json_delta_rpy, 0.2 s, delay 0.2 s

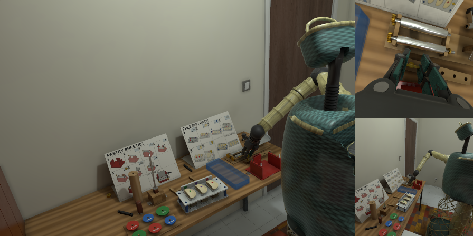R 714 -196 70, 46 -3 -89, -5 -100 1, 29. Base. Camera -507 886 1046, 83 -41 -39, -48 -87 -11

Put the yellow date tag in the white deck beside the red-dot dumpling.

{"arm": {"position": {"x": -0.8, "y": 0.3, "z": 14.6}, "grip": 0.00}}
